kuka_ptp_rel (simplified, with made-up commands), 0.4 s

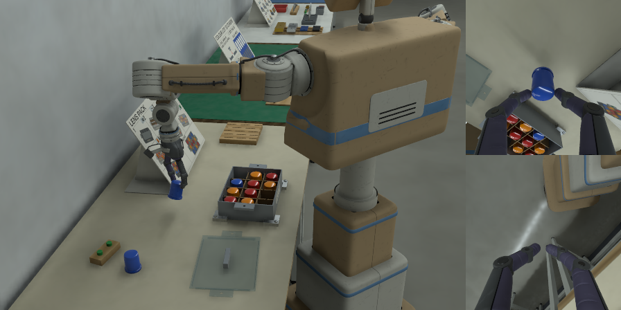R joints 90 54 -122 129 -63 -20 83, 249 -321 96, 0 1 -100, 21 98 1, 8, tips 0 -13 146, 0 12 146. L joints 98 63 -123 101 -63 2 -47, 333 426 119, -2 -6 -100, 100 9 -3, 37, tips 0 27 146, 0 -27 146. Torso joints 594. Base. Camera -983 955 933, 78 -43 -46, -50 -86 -4

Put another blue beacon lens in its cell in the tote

R: PTP_REL {A1 -0.18, A2 -0.02, A3 -0.04, A4 -0.13, A5 0.14, A6 -0.13, A7 -0.14}
R: GRIP(8.5)
L: PTP_REL {A1 1.17, A2 -8.44, A3 -0.84, A4 8.15, A5 -4.23, A6 4.45, A7 -10.33}
L: GRIP(21.9)
SET_torso({t1 0.9})
